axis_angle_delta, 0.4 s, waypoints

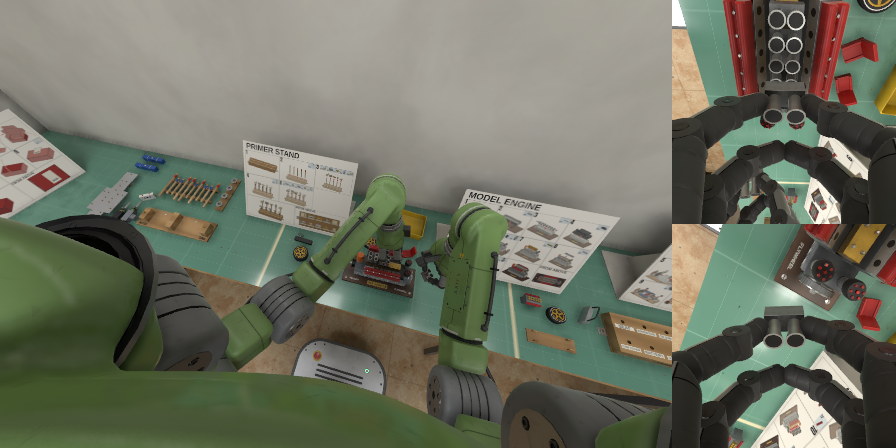R 401 -189 191, 0 -1 -100, 86 50 -1, 18, tips 18 -16 147, 18 18 147, -18 6 142, -18 -6 142. L 429 -66 202, -1 -25 -97, 100 1 -1, 19, tips 18 17 146, 18 -17 146, -18 -5 142, -18 6 142. Base. Camera 99 17 848, 50 13 -85, 26 -97 0

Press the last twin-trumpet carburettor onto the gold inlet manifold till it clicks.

right position: 0.0 0.0 0.0; gripper: 0.4; thumb: 0.0 1.7 -0.7; index: 0.0 -2.4 -1.1; middle: 0.0 -1.1 -0.5; ring: 0.0 1.2 -0.6
left position: -0.2 -3.0 -3.2; rotation: -0.70 -0.55 0.46 0.3; gripper: 0.4; thumb: 0.0 -1.5 -0.6; index: 0.0 2.3 -1.0; middle: 0.0 1.0 -0.5; ring: 0.0 -1.0 -0.5
base: 0.0 0.0 0.0
